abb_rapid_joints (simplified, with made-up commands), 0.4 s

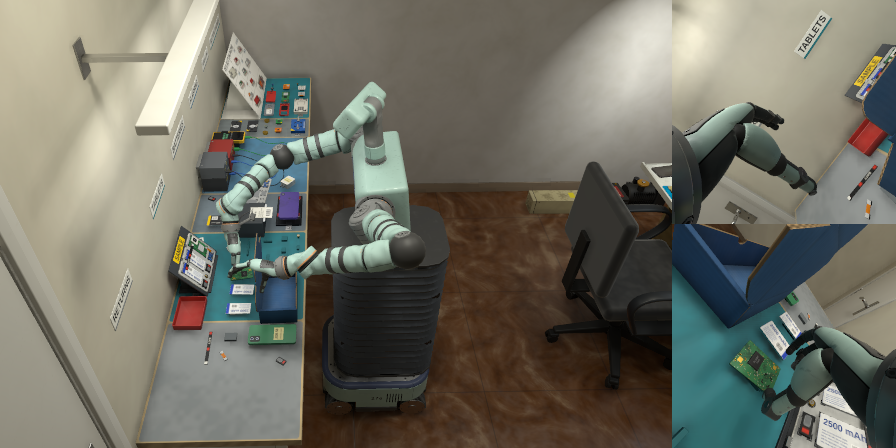R joints 80 18 -71 63 118 -62 -33, 513 106 55, 5 4 -100, -13 99 3, 38, tips 12 5 96, 13 74 97, 6 37 62. L joints 64 132 -73 141 4 -23 111, 424 396 274, 56 5 -83, -82 17 -55, 81, tips 13 10 103, 18 -89 104, 3 -89 105. Torso joints 245. Base. Camera 186 1482 1450, -1 -75 -66, -100 1 0
T_ROB_R: MoveAbsJ [80.1,18.3,-70.8,63.1,117.9,-61.6,-32.7], v10, fine, tool0;
T_ROB_R: g_MoveTo 38.0;
T_ROB_R: Set_thumb [12.5,4.8,96.0];
T_ROB_R: Set_index [12.8,74.0,96.6];
T_ROB_R: Set_middle [5.5,36.9,62.1];
T_ROB_L: MoveAbsJ [64.3,131.9,-73.2,140.7,4.2,-23.3,111.4], v10, fine, tool0;
T_ROB_L: g_MoveTo 80.6;
T_ROB_L: Set_thumb [12.7,10.3,103.3];
T_ROB_L: Set_index [17.8,-89.0,104.3];
T_ROB_L: Set_middle [3.4,-89.5,105.3];
Set_torso [244.6];
Set_base [0.0,0.0,0.0];

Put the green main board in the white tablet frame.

T_ROB_R: MoveAbsJ [80.3,12.9,-70.2,53.7,121.8,-66.9,-36.7], v100, fine, tool0;
T_ROB_R: g_MoveTo 37.6;
T_ROB_R: Set_thumb [12.7,4.9,96.1];
T_ROB_L: MoveAbsJ [64.3,131.8,-73.3,140.7,4.2,-23.4,111.4], v10, fine, tool0;
Set_base [0.0,-0.1,0.0];
